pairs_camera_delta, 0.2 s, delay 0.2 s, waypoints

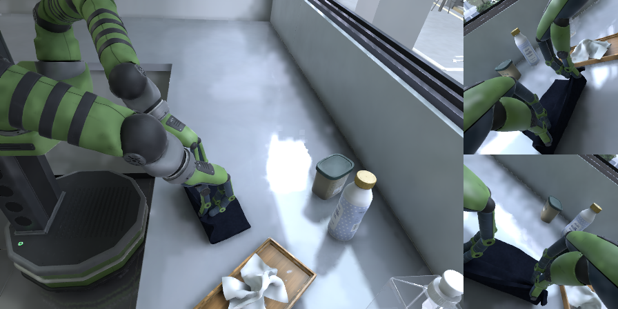R -55 120 636, -5 77 64, 93 -19 30, 3, tips 15 33 146, 23 51 144, 7 51 143. L -119 45 732, 0 80 61, -98 -12 16, 5, tips 15 -32 146, 23 -51 144, 6 -52 144. Camera 587, 6 -77 -64

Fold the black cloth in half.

R: position x=+25 y=-3 z=+14 rotation rx=+0.1 ry=-0.2 rz=+0.1 grip=-2 thumb thumb_x=+0 thumb_y=+1 thumb_z=+0 index index_x=+0 index_y=-1 index_z=-1 middle middle_x=+0 middle_y=-1 middle_z=-1 | L: position x=+23 y=-2 z=+13 rotation rx=+0.1 ry=-0.1 rz=+0.1 grip=-3 thumb thumb_x=+0 thumb_y=+0 thumb_z=+0 index index_x=+0 index_y=+1 index_z=+0 middle middle_x=+0 middle_y=+2 middle_z=-1
